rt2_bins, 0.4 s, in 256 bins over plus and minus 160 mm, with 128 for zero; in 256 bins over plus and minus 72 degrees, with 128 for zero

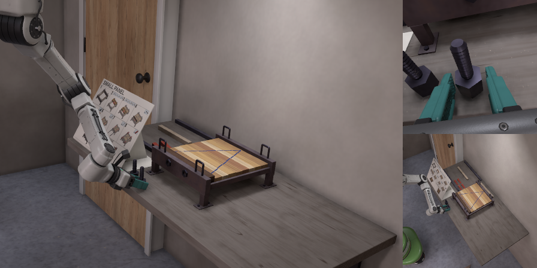R 698 -140 19, 88 2 -47, 2 -100 0, 44. Base. Camera -196 -1518 842, 61 71 -35, 78 -62 8

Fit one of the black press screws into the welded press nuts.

0 128 127 128 128 128 128 255 128 128 128
